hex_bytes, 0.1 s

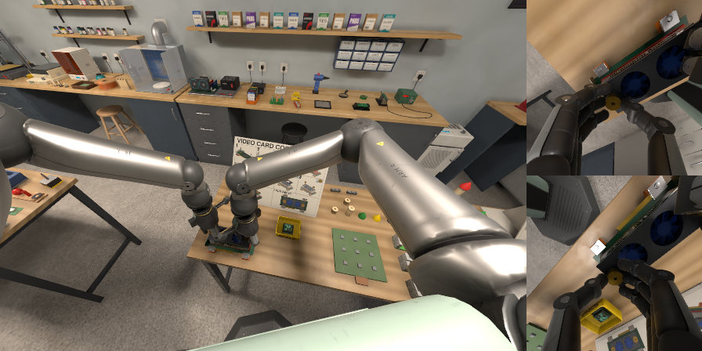R -57 622 284, -2 100 2, -64 -3 77, 19, tips 0 -18 145, 23 14 146, 0 19 147, -23 13 146. L -191 622 309, -2 100 2, 64 3 -77, 19, tips 0 18 145, 23 -13 146, 0 -19 147, -23 -14 146. Base. Head -10 46. Camera 710, 0 72 69, 100 0 0

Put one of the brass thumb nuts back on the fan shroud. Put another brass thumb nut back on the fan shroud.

7FF8018048028007E4F718007F180180080080080080D8048008008008008008008087F37E4F7980080C8008008008008007EB804800800800800800800800800
